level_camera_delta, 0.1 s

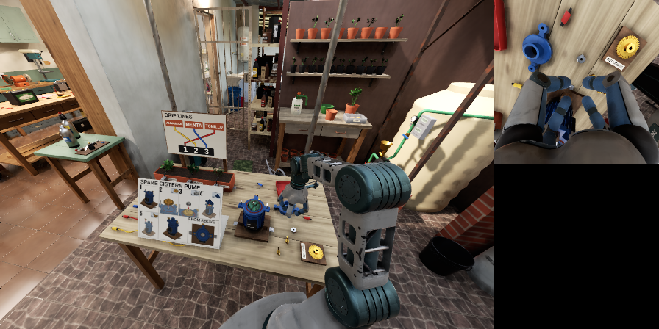R 205 625 505, 0 100 1, -47 0 -88, 36, tips 0 -28 158, 27 0 157, 0 28 157, -27 0 157. Base. Camera 783, 0 58 81, 100 0 0

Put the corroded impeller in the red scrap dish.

R466463504499497500501t500500500i500500501m500500501r500500501 B500500500
